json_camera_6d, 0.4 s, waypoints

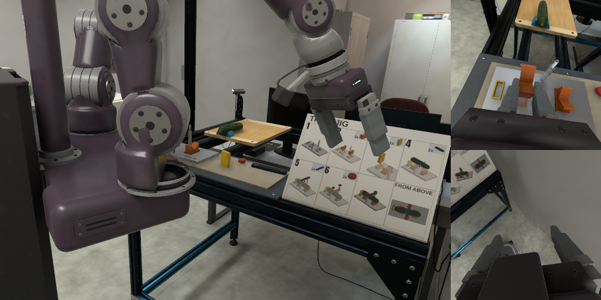R 220 -14 562, 43 85 30, 38 13 -91, 94. L -242 -96 1448, 40 45 80, 83 21 -52, 27. Base. Camera 477, 4 -95 -31
{"right": {"position": [0.220, -0.014, 0.562], "rotation": [0.818, -0.508, 0.271, 0.384, 0.130, -0.914], "gripper": 0.094}, "left": {"position": [-0.242, -0.096, 1.448], "rotation": [0.399, -0.870, 0.288, 0.827, 0.206, -0.523], "gripper": 0.027}, "base": [0.000, 0.000, 0.000]}

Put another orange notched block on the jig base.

{"right": {"position": [0.220, -0.014, 0.562], "rotation": [0.818, -0.507, 0.271, 0.383, 0.130, -0.914], "gripper": 0.094}, "left": {"position": [-0.246, -0.072, 1.459], "rotation": [0.397, -0.874, 0.281, 0.828, 0.208, -0.521], "gripper": 0.000}, "base": [0.000, 0.000, 0.000]}
